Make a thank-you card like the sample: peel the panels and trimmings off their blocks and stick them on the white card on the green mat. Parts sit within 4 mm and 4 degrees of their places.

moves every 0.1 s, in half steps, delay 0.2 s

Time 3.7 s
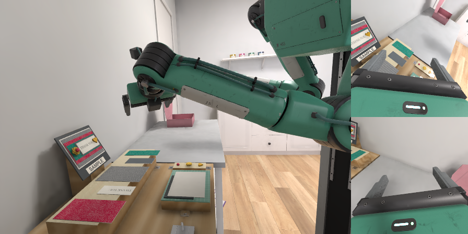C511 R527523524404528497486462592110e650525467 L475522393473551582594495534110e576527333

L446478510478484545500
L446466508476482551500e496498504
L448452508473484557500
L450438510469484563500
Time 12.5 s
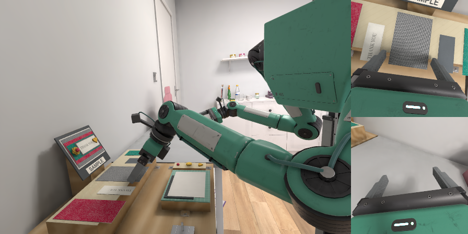C511 R527566524404528497486462592110e650567467 L463571389441580510516500599110e552545311

hold
L500496498500500502493
L502498498
L502498498500500500500
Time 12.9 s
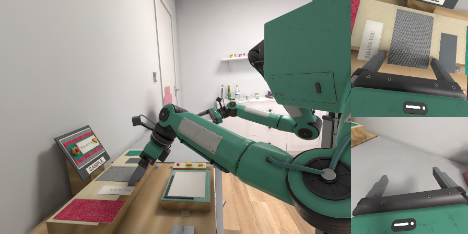C511 R527566524404528497486462592110e650567467 L464573389441580510517500599110e553546311

hold
L502498500
L502500500500500500495
hold
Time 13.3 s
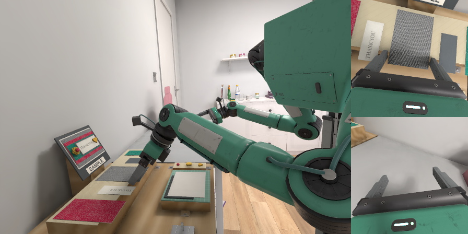C511 R527566524404528497486462592110e650567467 L463573388440580510517500599103e553546311

L502498498
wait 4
L500498498
hold
hold
L502486496500504500500
L506476494500508500500
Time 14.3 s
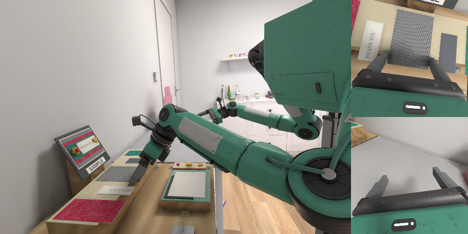C511 R528566524404528497486462592110e650567467 L464573389441580510517500599099e553546311

L516474495500518500500
L524482493500526500500
L528486491500532500500
L531490489498536498500
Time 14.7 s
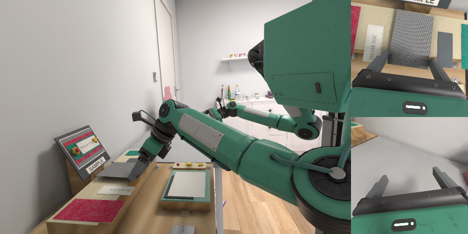C511 R527566524404528497486463592110e650567467 L466568388442580517529500596099e553543306

L531492489498538498500
L531494489498538500500
L533496489500538500500
L533498489500538498500
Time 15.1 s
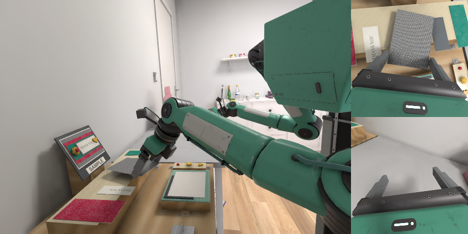C511 R527566524404528497486462592110e650567467 L471567386448581529550501587099e555541299

L533500489498538498500
L533500489498538498500
L533500489498538498500
L533502487500538498500
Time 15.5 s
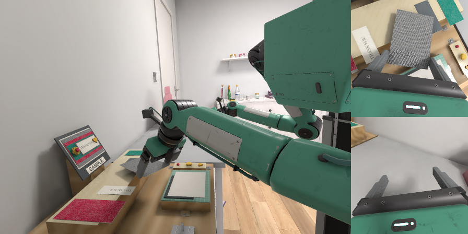C511 R527566523404528497486462592110e650567467 L479567384460582542575502566099e558537289

L535502488500538498500
L535504488498538498500
L535506488498538500500
L533506487498536500500
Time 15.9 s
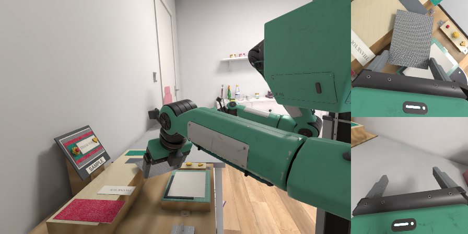C511 R527566523404528497486462592110e650567467 L485568381473582550589501546099e560534285

L535508488498536498500
L535510486498538498500
L533512485498538498500
L533512487500536498500
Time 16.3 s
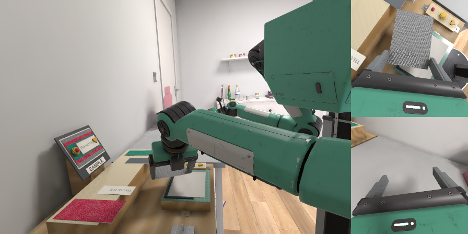C511 R527566523404528497486462592110e650567467 L492570379487583554598501521099e561532282

L531512487500532498500
L527514487498530500500
L522514491498524500500
L518514493500518500500
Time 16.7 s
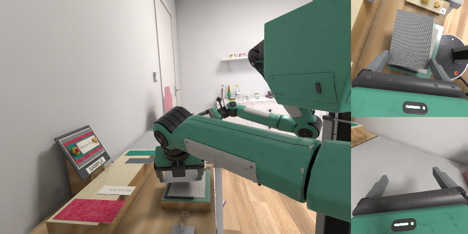C511 R527566523404528497486462592110e650567467 L498573376502584555600500495099e562532280

L512516497500512500500
L506516498
L502510500
hold
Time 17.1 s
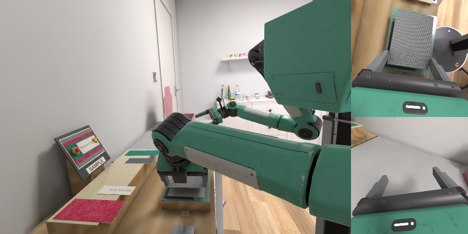C511 R527566523404528497486462592110e650567467 L501576375509584554599500483099e562532280

hold
L502498500
hold
hold
L502498502
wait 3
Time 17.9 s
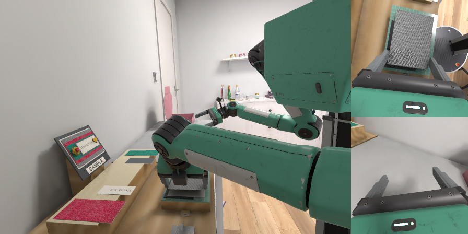C511 R527566523404528497486462592110e650567467 L501577375509584554599500483099e562532281

L502504500
L500510500
L502512500
L502508500
L502504500
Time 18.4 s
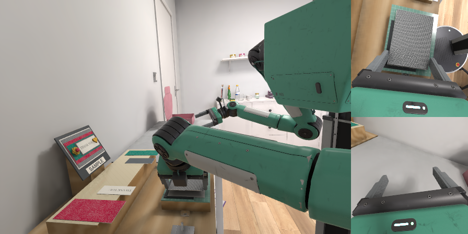C511 R527566523404528497486462592110e650567467 L501579375509584554599500483099e563533281

hold
hold
L502500500500500500508
hold
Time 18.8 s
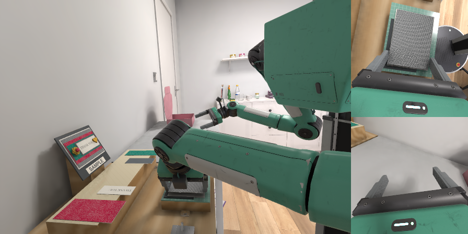C511 R527566523404528497486462592110e650567467 L501580375509584554599500483099e563533281

hold
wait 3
L498484498500496500500
L494470496500492500497
L484468491500484500500
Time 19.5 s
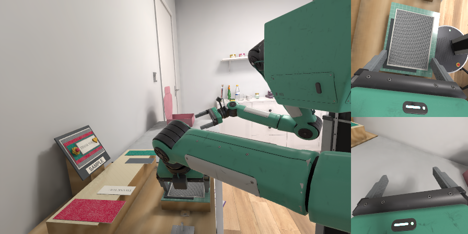C511 R527566523404528497486462592110e650567467 L501580375509584554599500483107e563534281

L475474487500476500496
L469478483502468502500
L467480480502466502496
L465482478502464502500
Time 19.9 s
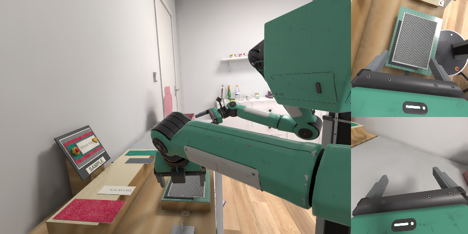C511 R527566523404528497486462592110e650567467 L497575373503584554600500494101e563531279

L463482478502462502497
L463482476502462502500
L461482476502462502497
L461484476502462502500
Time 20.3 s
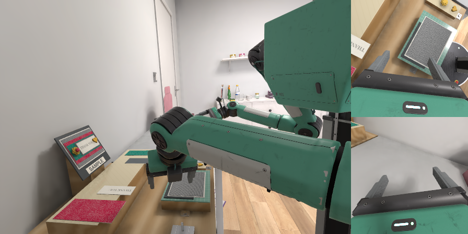C511 R527566523404528497486462592110e650567467 L490571369487583554598501521094e565531277

L463486476502462502500
L463486476502462502500
L463488476502462502496
L463490476502460502500
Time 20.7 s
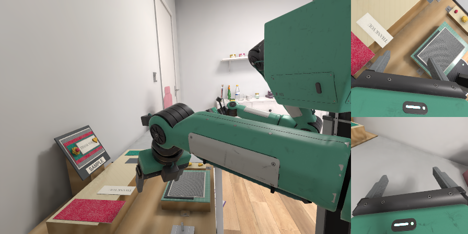C511 R527566523404528497486462592110e650567467 L481568363472582550588502547091e566530275

L463494474500462502500
L463496474500462502500
L463498474502462502500
L465502474502462502500
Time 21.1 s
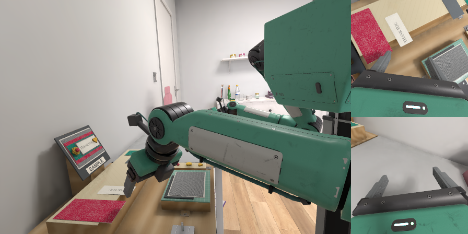C511 R527566523404528497486462592110e650567467 L472566357456581539569502573087e566531276

L465504474502462502500
L465502474502462502500
L465502472502462502500
L469502475500464502500
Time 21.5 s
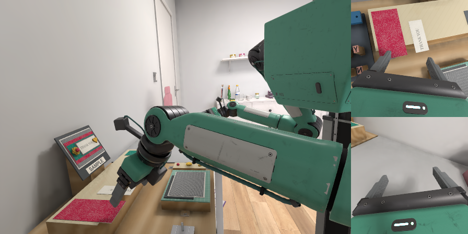C511 R527566523404528497486462592110e650567467 L465566352447580529549501587087e565533278

L473502479500468502500
L479502483500476502500
L487500487500482502500
L494498494
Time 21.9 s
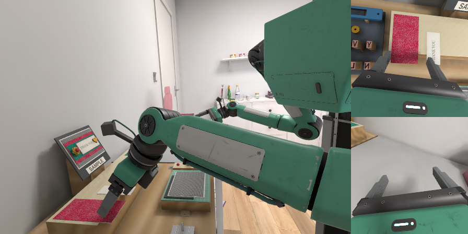C511 R527566523404528497486462592110e650567467 L458567347441579515525500597087e563535282

L500498498500498500500
hold
L502498500
L502500500
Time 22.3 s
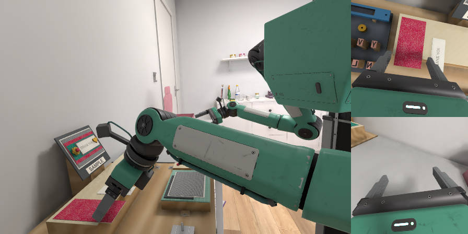C511 R527566523404528497486462592110e650567467 L456567345439579510517500599087e562536284

L504510500
L504520500
L504522500
L502516500
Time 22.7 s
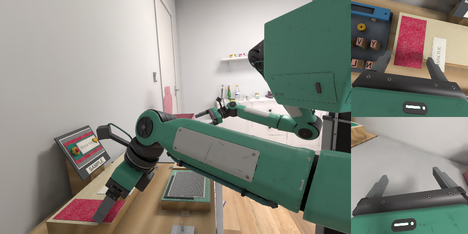C511 R527566523404528497486462592110e650567467 L456569345439579510517500599087e563536284

L502508500
hold
hold
L502498500500500500484
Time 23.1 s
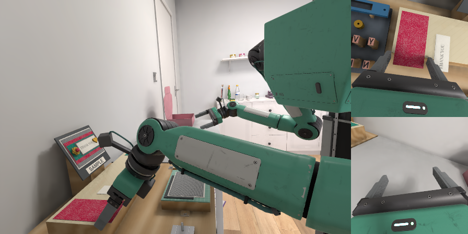C511 R527566523404528497486462592110e650567467 L456572345439579510517500599087e564538284

hold
hold
hold
hold
